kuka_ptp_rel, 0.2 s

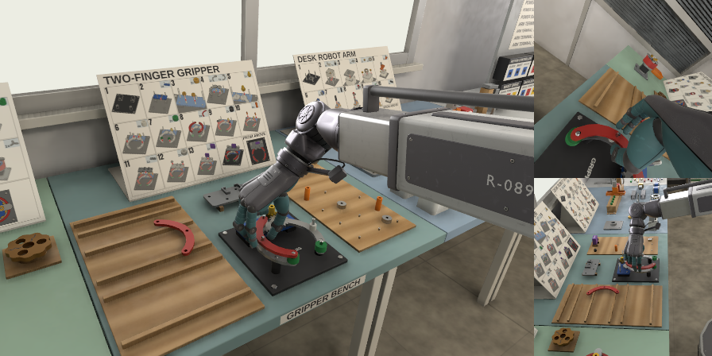R joints 2 77 97 39 -80 -98, 604 93 58, 1 2 -100, 4 100 2, 26, tips 15 27 122, 24 68 123, 6 68 123, -8 31 78, -18 32 70. Torso joints 637. Base. Camera 83 401 510, 75 -45 -48, -49 -87 5

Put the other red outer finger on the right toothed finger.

PTP_REL {A1 -0.04, A2 1.02, A3 -6.8, A4 0.02, A5 0.90, A6 2.75}
GRIP(25.7)
SET_little({little_x -0.1, little_y 1.0, little_z 0.0})
